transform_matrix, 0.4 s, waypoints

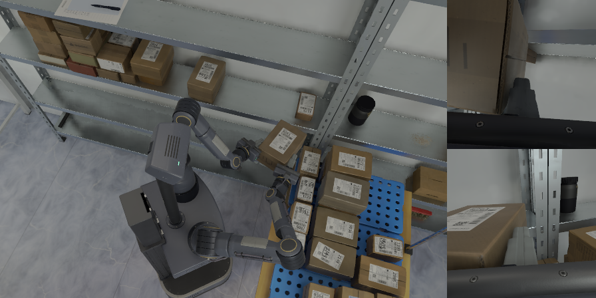R 575 1 1127, 78 62 2, 62 -78 1, 0. L 470 136 1132, 88 32 -35, -36 93 -6, 0. Base. Camera -72 -550 2583, 22 43 -87, 91 -41 2
right matrix: -0.024 0.621 0.784 0.575 -0.009 -0.784 0.621 0.001 1.000 0.008 0.025 1.127; gripper: 0.000
left matrix: -0.303 -0.360 0.882 0.470 -0.176 0.931 0.319 0.136 -0.937 -0.058 -0.346 1.132; gripper: 0.000
base: 0.000 0.000 0.000

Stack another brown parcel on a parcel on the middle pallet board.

right matrix: -0.043 0.657 0.753 0.560 -0.024 -0.754 0.656 0.018 0.999 0.010 0.048 1.132
left matrix: -0.296 -0.309 0.904 0.476 -0.167 0.948 0.270 0.119 -0.940 -0.071 -0.332 1.136
base: 0.015 -0.005 -0.050
